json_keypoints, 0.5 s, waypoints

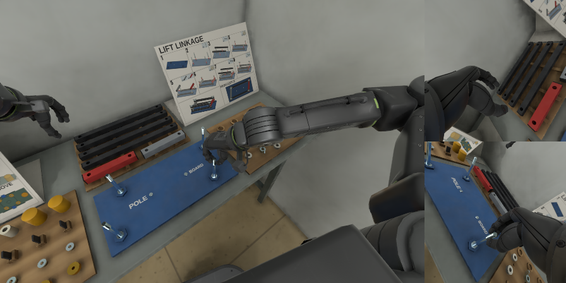R 405 -136 104, 2 2 -100, 78 63 3, 10, tips 13 27 104, 20 49 105, 6 49 105, -8 36 49, -18 35 44. L 568 219 208, 4 1 -100, -99 12 -4, 43, tips 13 -11 105, 20 -65 106, 5 -67 105, -8 -34 55, -18 -33 50. Base. Head -20 50. Camera 126 -27 542, 60 -22 -77, -34 -94 0
{"right": {"points": [402.1, -138.5, 223.5, 393.2, -145.6, 103.1, 416.3, -127.1, 104.0], "thumb": [12.9, 26.9, 104.2], "index": [19.6, 48.6, 105.0], "middle": [5.8, 49.5, 105.1], "ring": [-8.1, 35.9, 48.8], "little": [-18.0, 34.9, 43.8]}, "left": {"points": [563.2, 218.2, 328.3, 536.7, 222.6, 207.2, 599.0, 215.2, 209.6], "thumb": [12.8, -10.8, 104.6], "index": [19.6, -64.9, 105.6], "middle": [5.4, -67.3, 105.4], "ring": [-8.3, -34.0, 55.4], "little": [-18.0, -32.9, 50.2]}, "base": [0.0, 0.0, 0.000], "head": [-0.352, 0.869]}

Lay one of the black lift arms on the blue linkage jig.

{"right": {"points": [439.2, -213.9, 304.9, 425.2, -224.8, 184.6, 457.2, -201.0, 185.3], "thumb": [13.0, 22.5, 104.2], "index": [19.6, 55.1, 105.1], "middle": [5.0, 55.5, 105.3], "ring": [-8.0, 34.5, 52.7], "little": [-17.6, 33.4, 47.2]}, "left": {"points": [596.2, 97.7, 227.1, 589.1, 97.1, 105.4, 631.0, 104.6, 110.5], "thumb": [13.3, -25.8, 102.6], "index": [19.6, -54.4, 104.1], "middle": [5.4, -57.1, 103.8], "ring": [-8.3, -34.0, 54.3], "little": [-18.0, -32.9, 49.2]}}
